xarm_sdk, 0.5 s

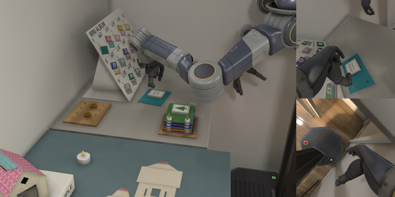R 102 -169 761, -65 4 -76, 76 7 -64, 96, tips 15 -12 123, 21 106 124, 4 106 125, -13 107 122, -28 104 102. L 487 92 851, -1 0 -100, 17 99 0, 36, tips 15 -12 112, 15 -82 113, 7 -44 74, -10 -40 66, -22 -39 59. Base. Camera 273 1249 1401, 19 -87 -46, -98 -21 0
right.set_servo_cartesian([102.5, -169.1, 761.5, -139.8, -4.6, 91.6])
right.set_gripper_position(850)
right.move_thumb(14.9, -12.0, 123.1)
right.move_index(21.1, 105.7, 124.2)
right.move_middle(3.9, 106.3, 125.3)
right.move_ring(-12.5, 106.7, 121.6)
right.move_little(-28.2, 104.4, 102.2)
left.set_servo_cartesian([487.4, 92.3, 851.4, 179.9, -0.3, 170.3])
left.set_gripper_position(322)
left.move_thumb(15.4, -11.6, 112.4)
left.move_index(15.4, -82.1, 113.2)
left.move_middle(6.6, -43.8, 73.7)
left.move_ring(-9.6, -40.5, 65.7)
left.move_little(-21.6, -39.3, 59.1)
base.move(0.0, 0.0, 0.0)

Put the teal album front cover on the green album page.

right.set_servo_cartesian([102.5, -168.9, 761.5, -139.8, -4.7, 91.6])
left.set_servo_cartesian([488.0, 91.4, 827.6, 179.9, -0.2, 170.4])
left.set_gripper_position(327)
left.move_thumb(15.3, -11.0, 111.9)
left.move_index(15.4, -82.2, 113.2)
left.move_middle(6.6, -43.8, 73.6)
left.move_ring(-9.7, -40.6, 65.8)
left.move_little(-21.4, -39.3, 59.1)
